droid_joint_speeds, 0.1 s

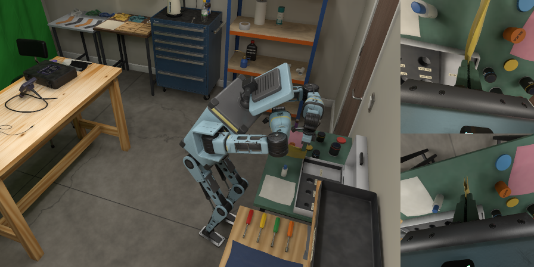R joints 133 -8 -90 109 93 -86 105, 309 119 956, 17 4 -98, -21 98 0, 2. L joints 125 39 -88 115 97 -93 88, 448 145 955, 0 0 -100, -20 98 0, 2. Torso joints 381. Base. Camera 711 -1328 2192, -43 64 -63, 83 55 0

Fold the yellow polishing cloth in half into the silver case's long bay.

[0.00, 0.00, 0.00, 0.00, 0.00, 0.00, 0.00, 1.00, 0.00, 0.00, 0.00, 0.00, 0.00, 0.00, 0.00, 1.00, 0.000, 0.000, 0.000, 0.00]
